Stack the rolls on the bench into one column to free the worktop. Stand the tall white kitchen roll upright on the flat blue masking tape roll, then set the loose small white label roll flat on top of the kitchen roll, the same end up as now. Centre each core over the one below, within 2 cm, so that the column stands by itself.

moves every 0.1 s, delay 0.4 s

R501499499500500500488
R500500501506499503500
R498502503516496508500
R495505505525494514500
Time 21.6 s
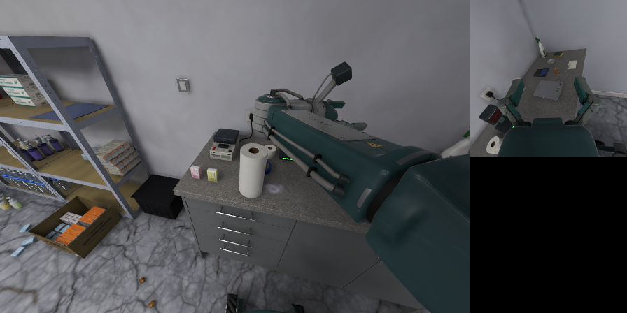C537 R569538334598507517514526404070

R493507507532494519500
R493507509535495523500
R493507509535496526500
R492508509534498527500
R492509509533500528500
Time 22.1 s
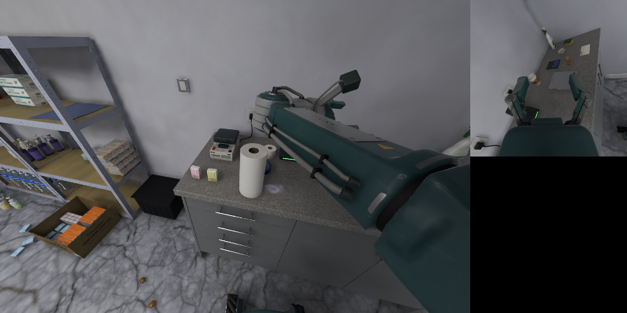C537 R567540336595516526514554417058

R492509509532502530500
R492509510530504532500
R491508510528506533500
R491508510527507534500
R491509509525509534500
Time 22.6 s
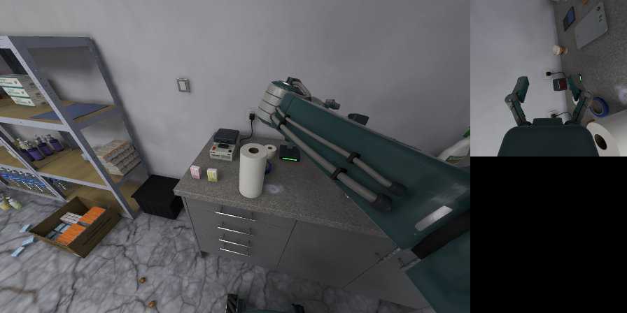C537 R562545342580536547477592468058

R491509509523510535500
R491509510521512536500
R490509510519513537500
R490509511517515538500
R491509510515516537500
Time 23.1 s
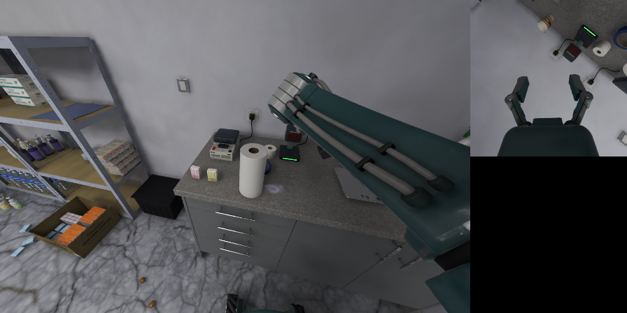C537 R557551348559553561424563518058

R491510510513517537500
R490509510511518538500
R490509510509519538500
R490510510507520538500
R490510510506521538500
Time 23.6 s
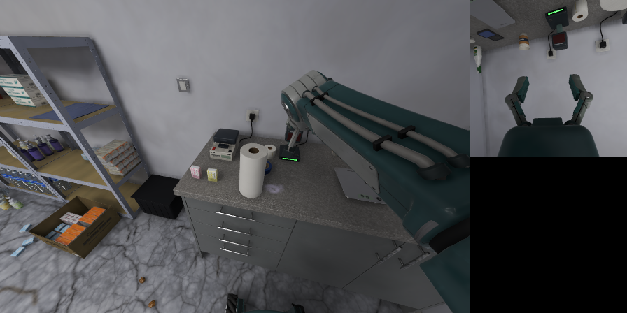C537 R551557354535564568415490552058

R490509511504521537500
R490509511502522536500
R490509510500523537500
R490510510499523537500
R490509510498523536500
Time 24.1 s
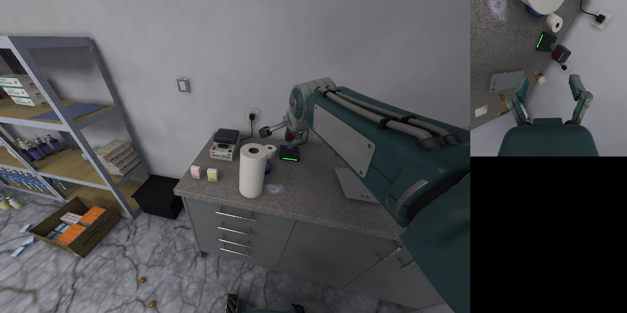C537 R545563360511571570470436570058

R490510510496523536500
R491510510494523537500
R492511510493523536500
R493512509492522535500
R494514509492518528500
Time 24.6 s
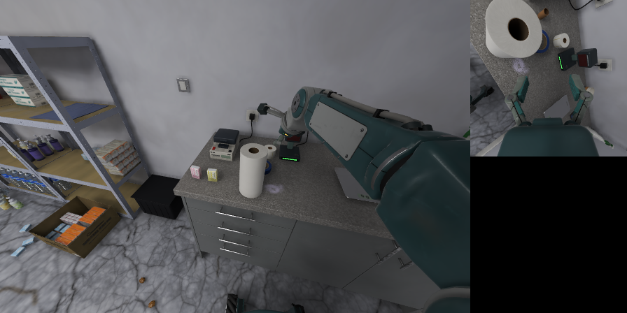C537 R538569367490573568548443567058

R495516510495511518500
R496513508498505509500
R499505503
hold
hold
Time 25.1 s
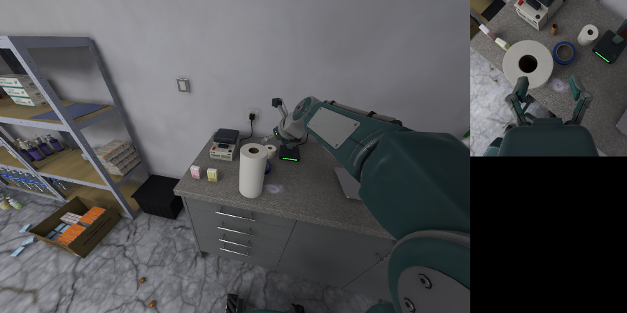C537 R534576373472571565590495543058

hold
hold
R501497498
R501496497
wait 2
R501499499
hold
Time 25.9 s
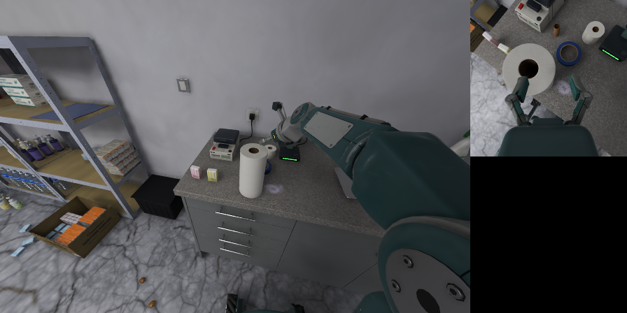C537 R533579375471570565591500541058

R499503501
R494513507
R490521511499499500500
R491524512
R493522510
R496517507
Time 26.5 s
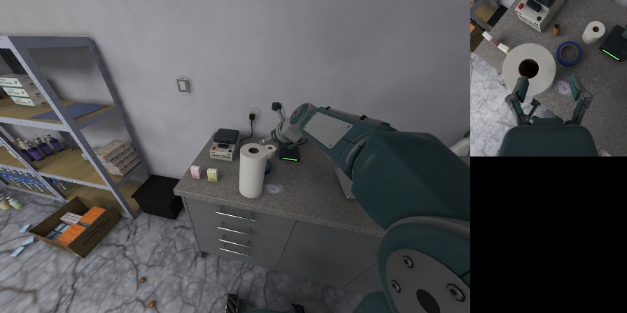C537 R532580375471570565591500541058

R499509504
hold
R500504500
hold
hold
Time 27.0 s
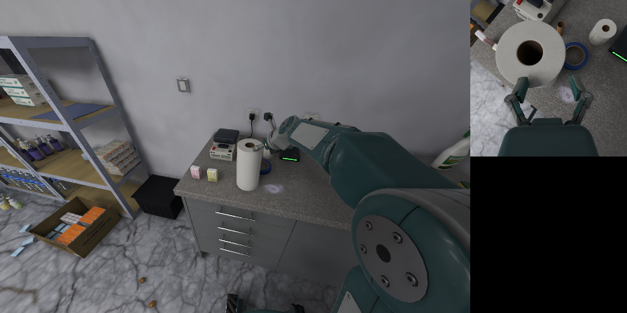C537 R528591381470570565591500542059

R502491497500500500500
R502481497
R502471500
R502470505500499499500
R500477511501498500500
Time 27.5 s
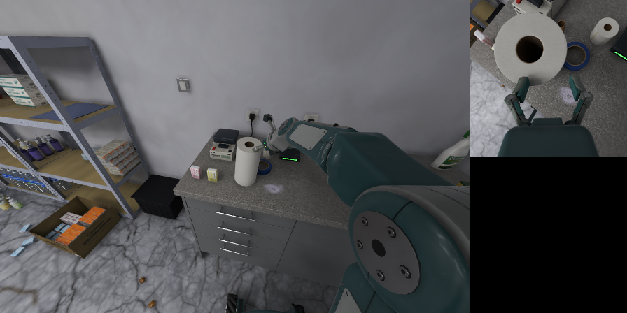C537 R528592381469570564591501542058

R499488515501499500500
R500494511
hold
hold
hold
